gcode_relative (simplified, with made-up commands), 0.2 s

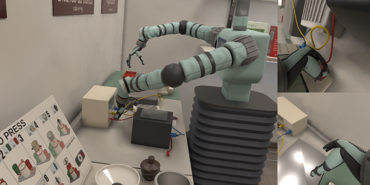R 523 -258 243, -31 21 -93, 95 0 -31, 74, tips 12 -4 105, 18 83 105, 3 83 105. L 561 139 34, 32 35 -88, -1 93 37, 0, tips 15 -31 90, 16 -46 92, 5 -38 54. Base. Camera 364 1281 574, 8 -95 -31, -99 -11 8

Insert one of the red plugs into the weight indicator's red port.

T2 M100 (thumb) 0.5 -2.5 -1.5
T2 M100 (index) 0.5 1.5 -1.1
T2 M100 (middle) 0.0 0.0 -1.1
